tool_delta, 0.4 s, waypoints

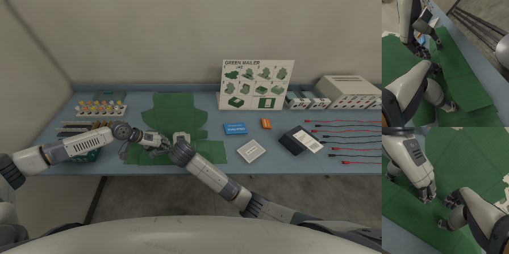R -59 580 333, -2 99 14, -12 -14 98, 42, tips 15 16 125, 21 73 125, 4 73 125, -12 74 122, -28 76 109. L -175 622 340, 1 99 12, -100 2 -8, 96, tips 15 12 122, 21 -106 124, 4 -107 125, -12 -107 122, -28 -104 102. Base. Head 0 52. Camera 637, 0 79 62, 100 0 0

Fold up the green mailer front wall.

R498450481491506491508t499497500i500505500m500505500r500504500l500505500 L503501512498502501500t504496501i500501500m501496500r500500500l500500500 B500500500 E499500
